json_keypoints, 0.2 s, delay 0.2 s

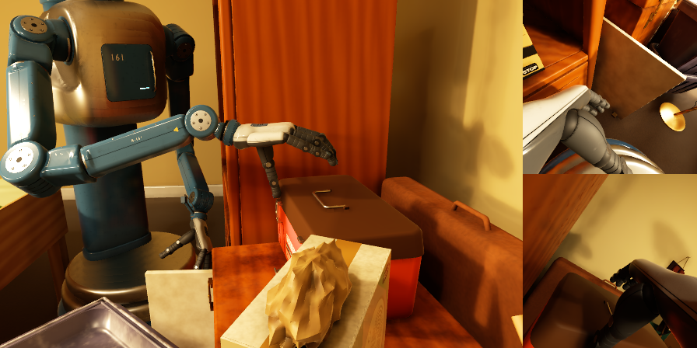R 847 90 798, 43 35 -83, 65 52 55, 136, tips 21 -16 175, 30 149 177, 6 149 178, -18 150 173, -40 147 146. L 316 27 354, -18 -73 -66, -89 -16 42, 136, tips 22 15 175, 30 -149 177, 6 -149 178, -18 -150 173, -40 -147 146. Camera 1435 -629 1071, -69 67 -28, 70 71 -3
{"right": {"points": [795.3, 48.0, 897.6, 796.2, 49.2, 754.5, 897.5, 130.9, 841.1], "thumb": [21.3, -15.9, 175.1], "index": [29.9, 148.6, 176.9], "middle": [5.6, 149.2, 177.9], "ring": [-17.8, 149.8, 172.7], "little": [-39.9, 147.1, 145.8]}, "left": {"points": [338.0, 113.8, 433.6, 246.1, 14.4, 386.8, 386.0, 38.8, 321.5], "thumb": [21.5, 15.5, 175.3], "index": [29.9, -148.7, 176.9], "middle": [5.7, -149.2, 177.9], "ring": [-17.8, -150.0, 172.6], "little": [-39.9, -147.2, 145.7]}}

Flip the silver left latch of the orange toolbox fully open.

{"right": {"points": [798.9, 52.9, 891.4, 799.9, 54.2, 748.2, 901.2, 135.7, 835.0], "thumb": [21.2, -15.7, 174.6], "index": [29.9, 148.4, 177.0], "middle": [5.6, 149.1, 178.0], "ring": [-17.8, 149.7, 172.7], "little": [-39.9, 147.0, 145.9]}, "left": {"points": [338.0, 113.6, 433.6, 246.1, 14.3, 386.8, 386.0, 38.6, 321.4]}}
